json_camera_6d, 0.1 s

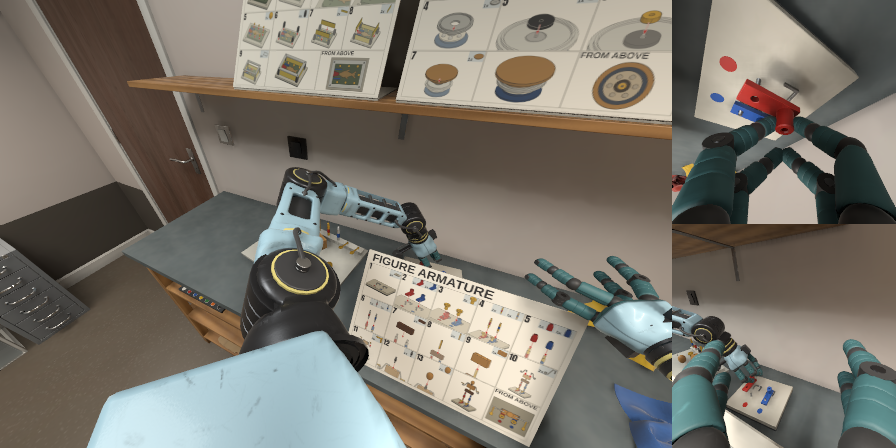R 428 85 402, -4 -56 83, 100 -3 3, 112, tips 19 -66 131, 19 66 131, -19 66 131, -19 -66 131. L 309 117 746, 49 60 63, -24 -61 76, 11, tips 19 14 130, 19 -13 131, -19 -6 131, -19 4 131. Base. Head 72 38. Camera 655, 0 -78 -62
{"right": {"position": [0.428, 0.085, 0.402], "rotation": [-0.004, -0.829, -0.559, 0.999, -0.027, 0.034], "gripper": 0.112, "thumb": [0.019, -0.066, 0.131], "index": [0.019, 0.066, 0.131], "middle": [-0.019, 0.066, 0.131], "ring": [-0.019, -0.066, 0.131]}, "left": {"position": [0.309, 0.117, 0.746], "rotation": [-0.838, 0.522, 0.160, -0.235, -0.610, 0.757], "gripper": 0.011, "thumb": [0.019, 0.014, 0.130], "index": [0.019, -0.013, 0.131], "middle": [-0.019, -0.006, 0.131], "ring": [-0.019, 0.004, 0.131]}, "base": [0.000, 0.000, 0.000], "head": [1.264, 0.668]}

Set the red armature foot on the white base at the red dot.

{"right": {"position": [0.427, 0.085, 0.402], "rotation": [-0.004, -0.829, -0.559, 0.999, -0.028, 0.034], "gripper": 0.112, "thumb": [0.019, -0.066, 0.131], "index": [0.019, 0.066, 0.131], "middle": [-0.019, 0.066, 0.131], "ring": [-0.019, -0.066, 0.131]}, "left": {"position": [0.318, 0.125, 0.753], "rotation": [-0.817, 0.558, 0.148, -0.274, -0.600, 0.752], "gripper": 0.000, "thumb": [0.019, 0.001, 0.125], "index": [0.019, 0.008, 0.121], "middle": [-0.019, 0.013, 0.120], "ring": [-0.019, -0.017, 0.119]}, "base": [0.000, 0.000, 0.000], "head": [1.264, 0.669]}
